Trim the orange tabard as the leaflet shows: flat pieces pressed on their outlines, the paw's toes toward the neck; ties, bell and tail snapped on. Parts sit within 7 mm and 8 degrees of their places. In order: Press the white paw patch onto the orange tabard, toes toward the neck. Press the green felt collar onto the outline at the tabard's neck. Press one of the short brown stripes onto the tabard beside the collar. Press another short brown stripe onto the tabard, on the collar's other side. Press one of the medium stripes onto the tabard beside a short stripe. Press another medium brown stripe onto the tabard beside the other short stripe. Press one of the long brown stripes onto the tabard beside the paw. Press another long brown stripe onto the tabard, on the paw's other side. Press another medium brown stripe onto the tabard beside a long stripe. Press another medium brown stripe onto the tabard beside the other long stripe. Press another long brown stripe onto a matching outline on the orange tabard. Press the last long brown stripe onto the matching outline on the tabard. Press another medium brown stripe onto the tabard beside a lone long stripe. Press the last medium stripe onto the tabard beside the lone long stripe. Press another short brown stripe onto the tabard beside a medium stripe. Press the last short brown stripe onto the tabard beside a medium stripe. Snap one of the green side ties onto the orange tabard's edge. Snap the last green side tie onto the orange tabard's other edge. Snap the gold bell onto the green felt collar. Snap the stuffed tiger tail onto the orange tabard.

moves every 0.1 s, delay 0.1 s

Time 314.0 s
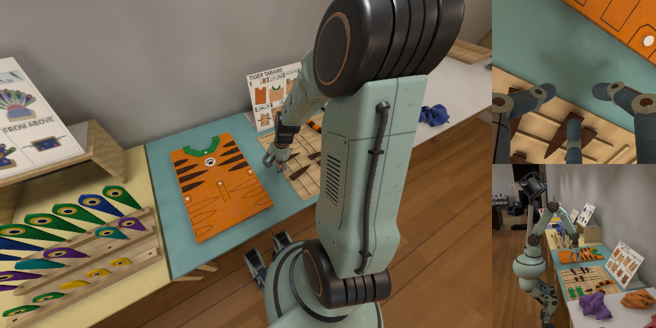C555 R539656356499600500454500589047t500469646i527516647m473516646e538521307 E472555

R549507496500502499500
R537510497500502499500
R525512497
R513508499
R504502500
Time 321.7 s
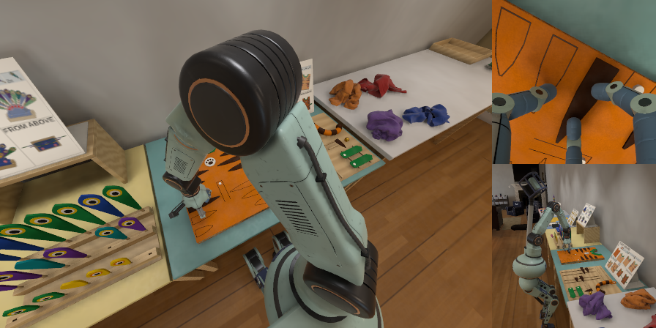C555 R455664311500600500459500591044t500470646i526515647m474515646e500528292 E472555

hold
Rm500501501
hold
R501503500
R502495500
R505485503t500504500i497498500m503499501
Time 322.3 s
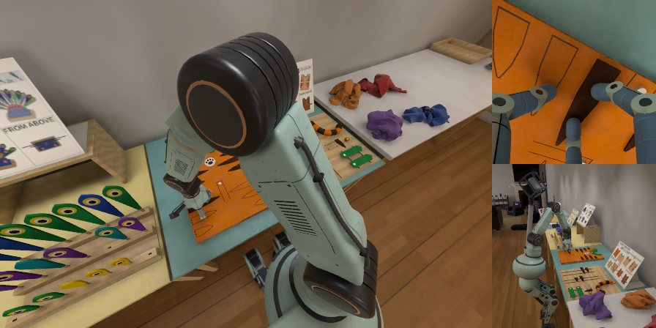C555 R455664311500600501459499591044t500470646i526515646m474515646e499528292 E472555

R519480513500502500500t500503499i496498499m503498499
R535482522500506500500t500503500i495498499m504497499
R543489528500509500500t500501500i499499500m502499499
R545496530500510499500t500502500i498499499m503498499
R546500531500511499500t500501500i499499500m501499500
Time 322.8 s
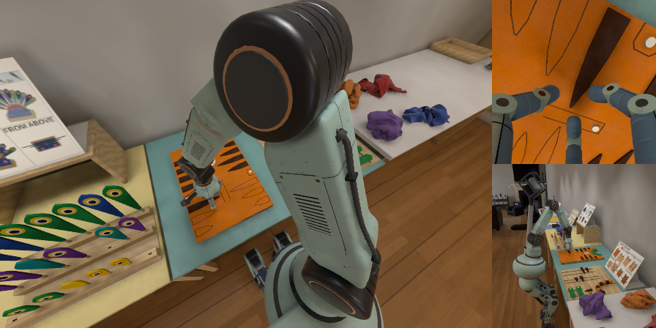C555 R471656321499600500468500595037t500473646i523513646m477513646e513521294 E472555

R546500531500512499500t500502500i497498500m503498500
R547500531500512499500t500501500i500500501m500500501
R547500530500512499500t500499501i502501501m498501501
R547500531501512499500
R547500531501512499500
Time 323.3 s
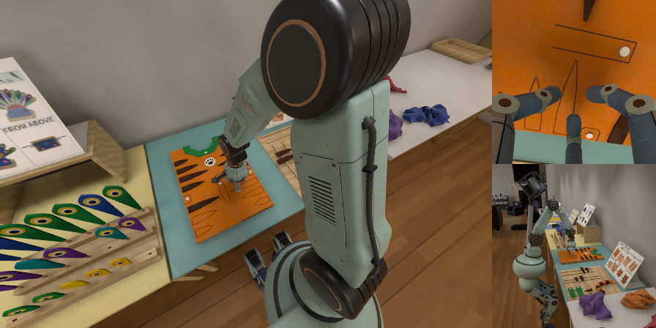C555 R494656336500600499488501599034t500475646i522512646m479512646e521520298 E472555

R547500530501512499500
R547500530500511499500
R548500530500512499500
R548500530501512499500
R548500530501512499500
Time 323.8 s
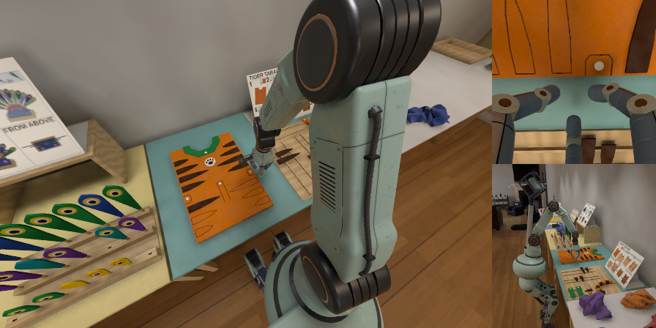C555 R519656352500600499510501600037t500474647i523513647m477513647e531521305 E472555

R548500531500512499500
R548501531500512499500
R546501530501511499500
R546503530501511500500
R542507527500511500500
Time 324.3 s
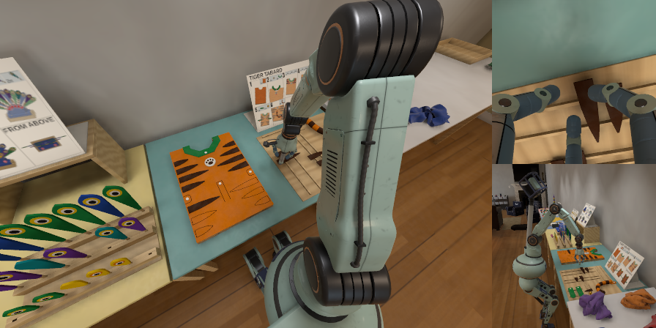C555 R548656370500600500533500594037t500474647i523513647m477513647e543527316 E472555

R533510521500508499500
R522511515501505499500
R510507507501503499500
hold
hold
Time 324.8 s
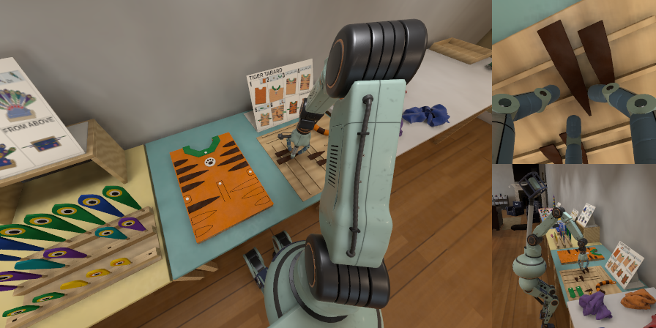C555 R560660379500600500544500590037t500474647i523513647m477513647e548532322 E472555

hold
R500510499
R501519499
R501519500
R500514500
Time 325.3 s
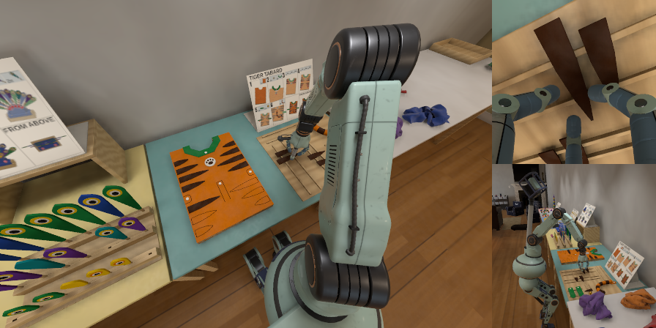C555 R561665379500600500544500590037t500474647i523513647m477513647e548535325 E472555

R500509500
R500507500
hold
hold
Rt500506500i496498500
